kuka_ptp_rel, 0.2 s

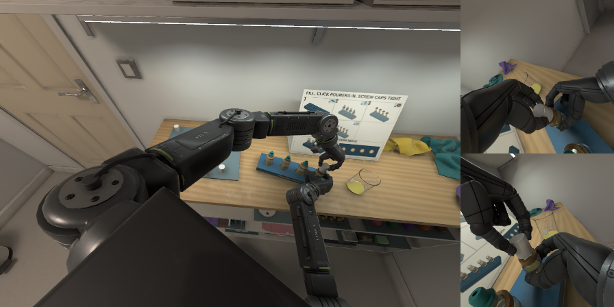R joints 14 -1 -34 83 -55 -61 144, 599 -68 906, 84 28 -45, 32 -95 0, 29, tips 13 18 104, 20 59 105, 6 59 105, -9 36 47, -18 35 42. L joints 74 5 -84 49 100 -54 -44, 603 -66 965, 0 1 -100, -19 98 1, 19, tips 13 -22 104, 19 -54 105, 4 -53 105, -9 -36 47, -18 -35 43. Torso joints 811. Base. Head 36 52. Camera 116 44 1474, 49 36 -79, 59 -81 0

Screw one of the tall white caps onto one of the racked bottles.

R: GRIP(13.8)
L: PTP_REL {A1 0.00, A2 -0.16, A3 0.12, A4 -0.53, A5 0.33, A6 -0.36, A7 -0.54}
L: GRIP(4.2)
